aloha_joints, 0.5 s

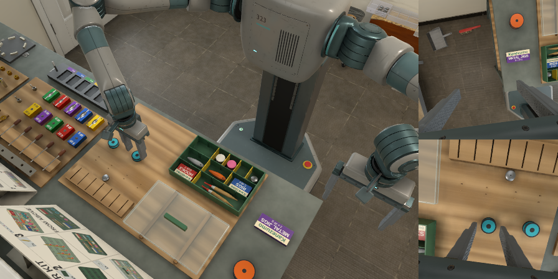R joints 100 43 -115 107 -87 71 -118, 583 -241 46, 0 0 -100, 1 -100 0, 52. L joints 104 69 -83 113 -77 107 -134, 494 422 258, 0 0 -100, 0 -100 0, 128. Torso joints 652. Base. Camera 975 352 1053, -46 -34 -82, -57 82 -1
[1.823, 1.213, -1.450, 1.977, -1.342, 1.860, -2.339, 1.00, 1.753, 0.747, -2.001, 1.866, -1.527, 1.239, -2.068, 0.40, 0.652, 0.000, 0.000, 0.000]

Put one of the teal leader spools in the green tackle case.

[1.823, 1.213, -1.450, 1.977, -1.342, 1.860, -2.339, 1.00, 1.731, 0.743, -2.007, 1.856, -1.547, 1.222, -2.068, 0.40, 0.652, 0.000, 0.000, 0.001]
